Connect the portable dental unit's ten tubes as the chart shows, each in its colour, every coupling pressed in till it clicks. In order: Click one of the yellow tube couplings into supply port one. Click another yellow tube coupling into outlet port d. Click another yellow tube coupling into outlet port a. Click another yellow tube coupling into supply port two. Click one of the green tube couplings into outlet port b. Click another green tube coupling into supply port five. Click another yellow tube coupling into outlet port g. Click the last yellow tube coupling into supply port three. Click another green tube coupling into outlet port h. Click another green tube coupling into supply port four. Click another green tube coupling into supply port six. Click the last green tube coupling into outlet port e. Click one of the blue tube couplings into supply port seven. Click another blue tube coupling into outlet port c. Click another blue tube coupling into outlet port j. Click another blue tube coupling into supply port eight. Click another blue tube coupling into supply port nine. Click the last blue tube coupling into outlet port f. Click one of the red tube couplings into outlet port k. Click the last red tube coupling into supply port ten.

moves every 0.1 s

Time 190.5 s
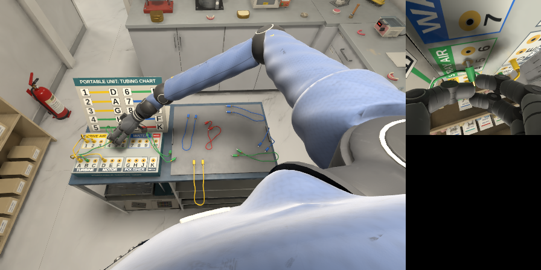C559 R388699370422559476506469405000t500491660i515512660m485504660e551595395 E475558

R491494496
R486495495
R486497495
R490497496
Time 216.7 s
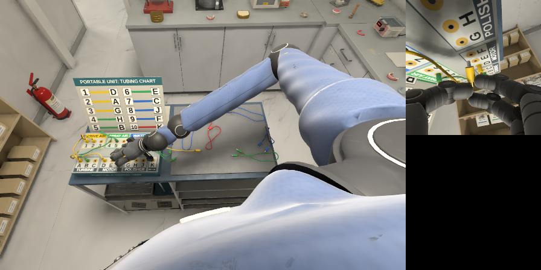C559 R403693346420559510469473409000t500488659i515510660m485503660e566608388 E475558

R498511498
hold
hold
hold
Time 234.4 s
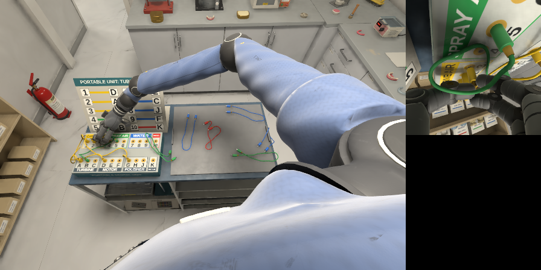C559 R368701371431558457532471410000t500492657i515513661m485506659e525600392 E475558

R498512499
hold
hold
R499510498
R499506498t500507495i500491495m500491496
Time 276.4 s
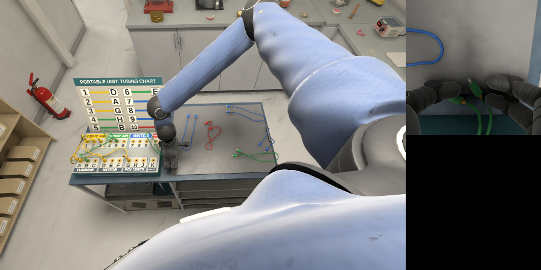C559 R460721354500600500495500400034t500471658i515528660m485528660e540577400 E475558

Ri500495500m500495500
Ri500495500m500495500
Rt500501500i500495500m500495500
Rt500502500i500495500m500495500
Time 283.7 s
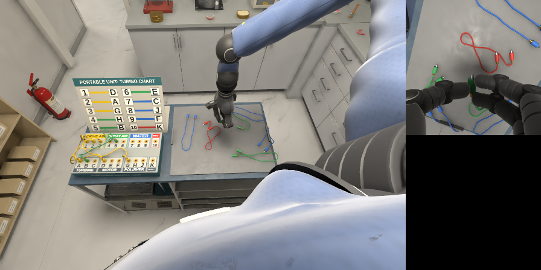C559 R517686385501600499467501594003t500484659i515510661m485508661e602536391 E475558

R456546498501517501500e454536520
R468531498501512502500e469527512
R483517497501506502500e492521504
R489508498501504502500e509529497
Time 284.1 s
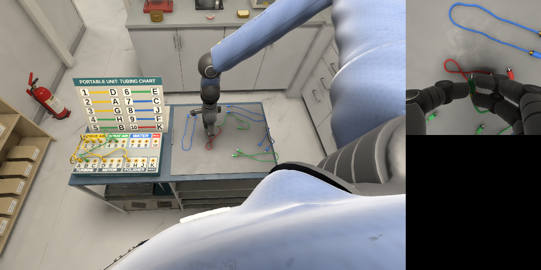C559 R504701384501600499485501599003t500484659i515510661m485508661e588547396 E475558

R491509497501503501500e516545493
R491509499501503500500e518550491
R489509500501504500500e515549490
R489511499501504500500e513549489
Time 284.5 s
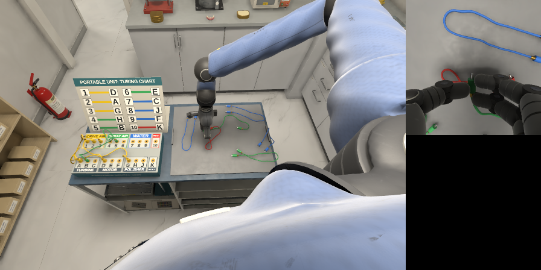C559 R499705384500600500490500600003t500484659i515510661m485508661e593567394 E475558

R490509499501503500500e512547487
R490510498500503500500e509547486
R488512499501504500500e504549485
R486513498501504500500e500550484
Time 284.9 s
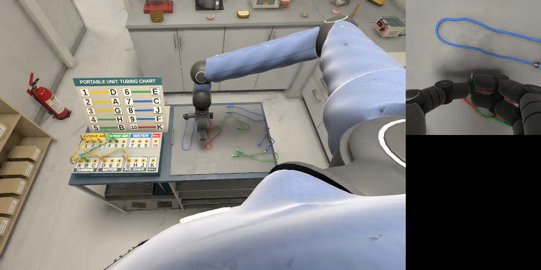C559 R495710385500600499496501600003t500484659i515510661m485509661e596588388 E475558

R487512498501503500500e498542486
Re500523491
R497501499
hold
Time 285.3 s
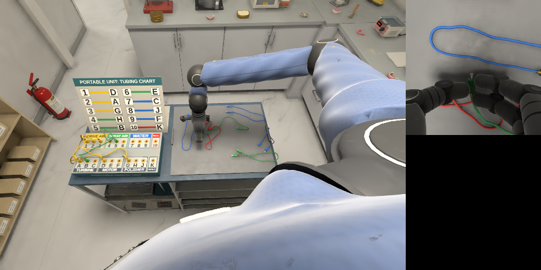C559 R491714385500600500498500600003t500484659i515510661m485508661e595600384 E475558

hold
hold
hold
R499502499
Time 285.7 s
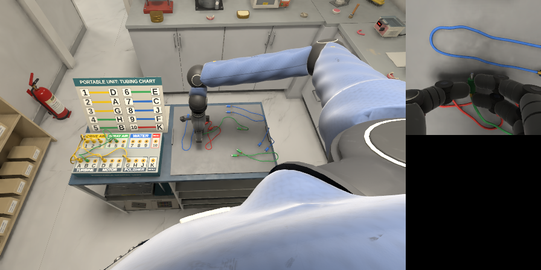C559 R491714384500600500498500600003t500484659i515510661m485508661e595600384 E475558

R499506499
R500509498
R500511498
R500510499
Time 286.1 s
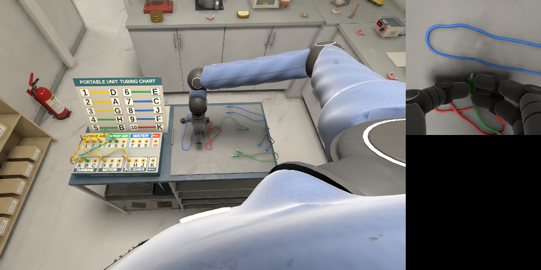C559 R491719384500600500498500600003t500484659i515510661m485508661e594602384 E475558

R500506499
R500504499
R499503499
hold
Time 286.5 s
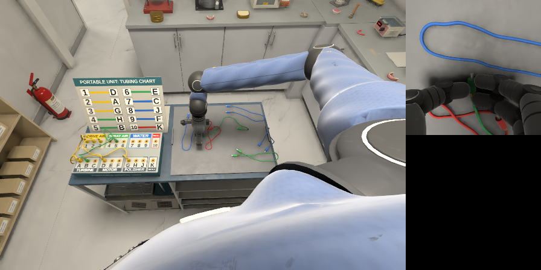C559 R491721384500600500498500600003t500484659i515510661m485508660e594603383 E475558

hold
Rt500510495m500493496
Rt500505496i500497497m500498497
Rt500496499i500507499m500509499
Rt500490501i500514499m500514499
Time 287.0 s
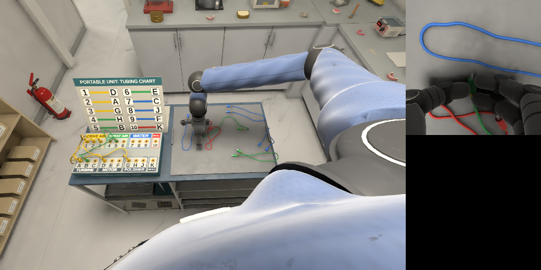C559 R491721385500600500498500600005t500484658i515511660m485510660e594604383 E475558

Rt500488502i500515500m500517500
Rt500492501m500511501
Rt500497499i500505500
Ri500501500
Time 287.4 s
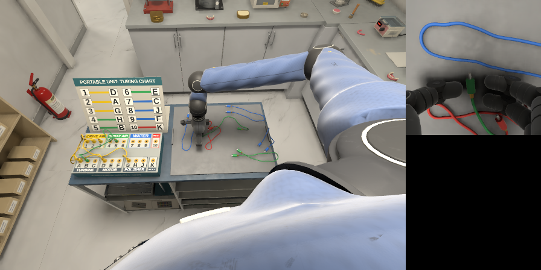C559 R491722385500600500498500600030t500473659i515526660m485525660e594604383 E475558

hold
hold
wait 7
R500497499
R500495499
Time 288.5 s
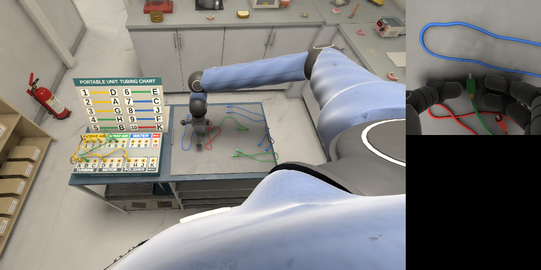C559 R491721385500600500498500600030t500473659i515526660m485525660e594603383 E475558

R500493498
R500491498
R499488499
R499485499
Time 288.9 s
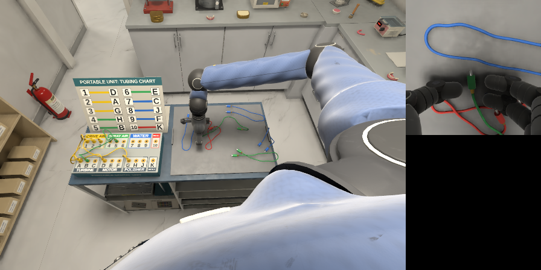C559 R491718384500600500498500600030t500473659i515526660m485525660e595602383 E475558

R499482499
R499482499e506511493
R499484499e507521488
R501488498e506519489
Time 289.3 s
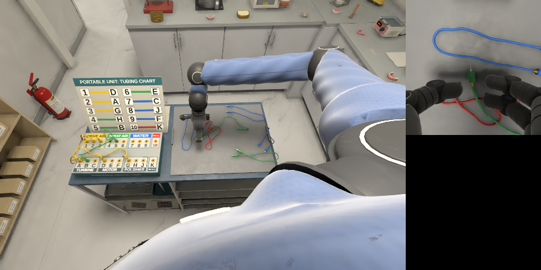C559 R491711384500600500498500600030t500473659i515526660m485525660e597605381 E475558

R500492499500500500500e503510494
hold
hold
hold
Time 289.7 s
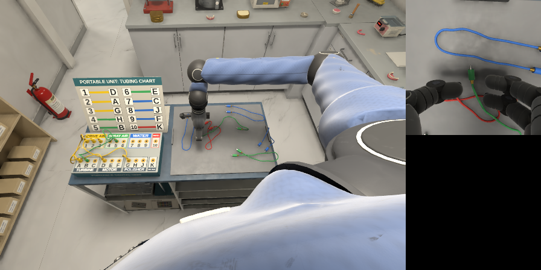C559 R491709385499600500498500600030t500473659i515526660m485525660e597607380 E475558

hold
hold
hold
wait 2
R523503498t500502500i500499500m500499500e521477501
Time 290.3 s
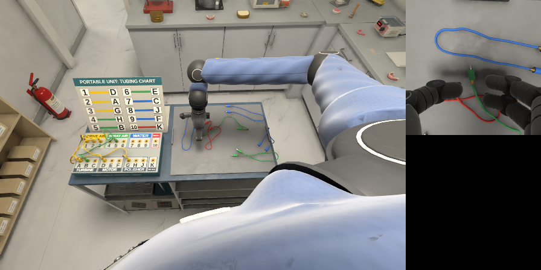C559 R492709384500600500498500600030t500473659i515526660m485525660e597607380 E475558

R543507497t500505498i500496499m500496499e537459501
R533504499t500502500i500499500m500499500e529470499
R512501499t500505498i500496498m500496498e510489499
Rt500499500i500499500m500499500e502498499
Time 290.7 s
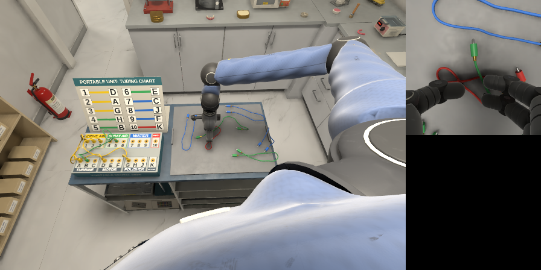C559 R503712385500600500498500600023t500477657i515523659m485522659e606596381 E475558

R498498499t500503499i500496499m500496499
R498499498t500499501i500500501m500500501
R493503498500497500500t500499501m500501501
R487507499500493500500
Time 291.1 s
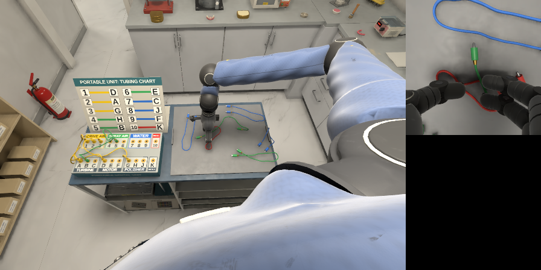C559 R501713384500600500495500600023t500477658i515522659m485522660e606597381 E475558

R482511499500490499500t500499501
R482513499500490499500
R488513498500494500500
R496511499
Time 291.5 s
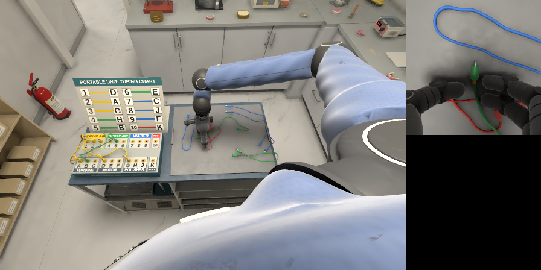C559 R496719384500600499483501599024t500476659i515522660m485522660e599601382 E475558

R500507499
R501504499
hold
R499499499
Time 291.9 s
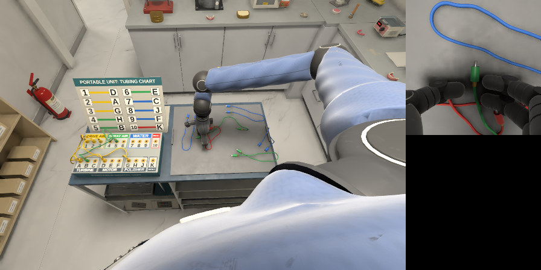C559 R496721384500600499484501599024t500476659i515522660m485522660e598602382 E475558

hold
hold
hold
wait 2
R500499499
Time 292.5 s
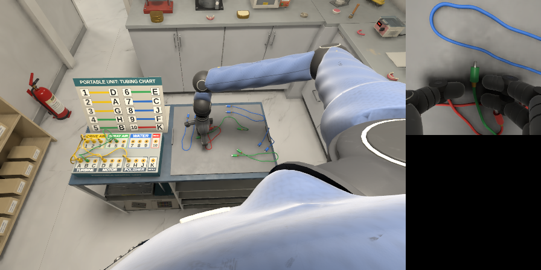C559 R496721384500600500484500599024t500476659i515522660m485522660e598602382 E475558

hold
hold
hold
Rt500506500i500496500m500495500
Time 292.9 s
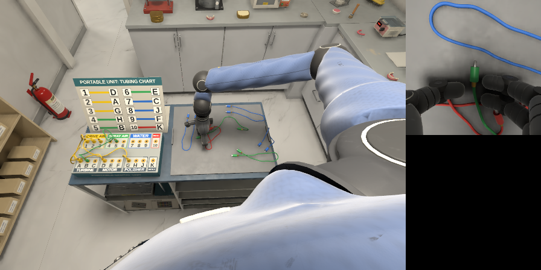C559 R496721384500600500484500599024t500476659i515522660m485522660e598602382 E475558

hold
Ri500496500m500495500
Rt500503500i500496500m500495500
Rt500503500i500496500m500495500
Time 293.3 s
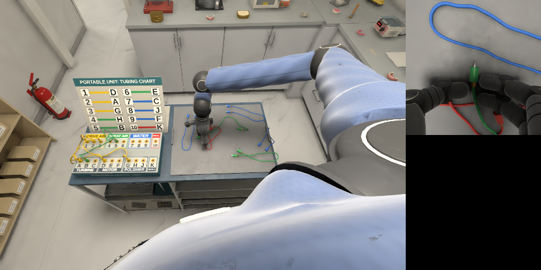C559 R496721384500600500484500599012t500482659i515517660m485516660e598602382 E475558

Ri500496500m500495500
Rt500503500i500496501m500495500
Rt500504500i500496501m500495500
Rt500504500i500495500m500495500
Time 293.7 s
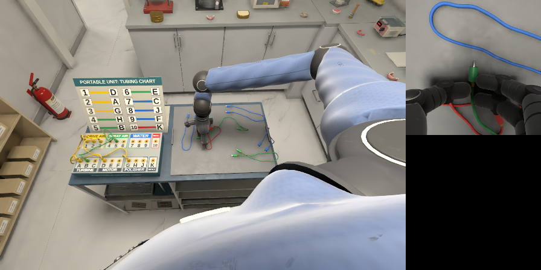C559 R496721384500600500484500599004t500486659i515513661m485511660e598602382 E475558

Rt500504500i500499500m500495500
Rt500505499m500494499
Rt500501499m500494500
Rt500501498i500499499m500499499
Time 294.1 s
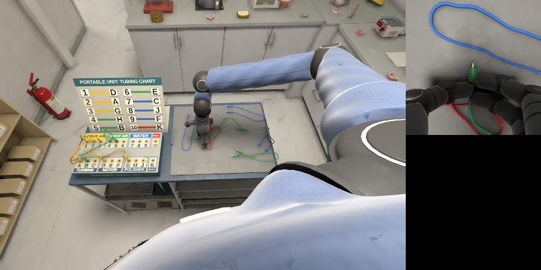C559 R496721384500600500484500599001t500487660i515513661m485507661e598602382 E475558

Rt500504497i500496498m500497497
R499498499
R499496499m500497498
R500493499
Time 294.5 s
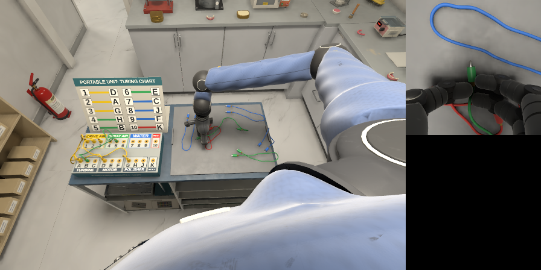C559 R496720384500600500484500599000t500487659i515511660m485507660e598602382 E475558

R500490499i500497499
R500486499t500505497i500497499m500496498
R499482499e501488505
R499481499t500506497i500496498e500481508
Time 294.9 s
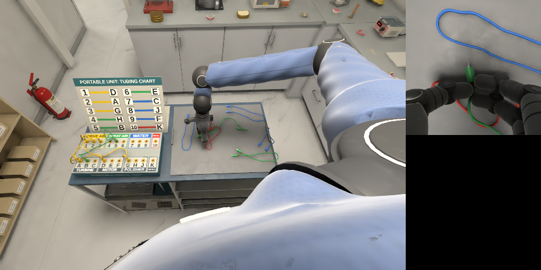C559 R496713385500600500484500599000t500488659i515510660m485507660e599596384 E475558

R499484498m500495498e500481508
R499488498t500506497i500496498e500487505
Rt500506496m500494497
R500498499t500505497m500495498
